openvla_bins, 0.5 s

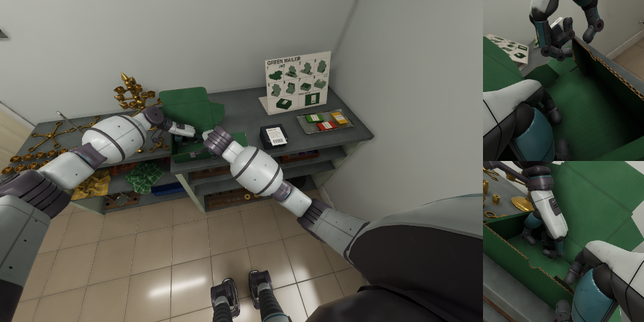R -144 -50 802, -3 48 87, -33 -83 45, 15, tips 24 33 134, 26 84 135, 8 53 91. L -281 -94 903, -1 47 88, -96 24 -14, 16, tips 23 -33 130, 26 -83 131, 9 -54 92. Base. Camera 694, 0 -56 -83

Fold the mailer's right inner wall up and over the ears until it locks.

150 99 98 131 112 107 33 128 128 128 128 128 128 128 129 129 128 128 128 128 128 128 47 128 128 128 128 128 128 128 128 128 128 128 128
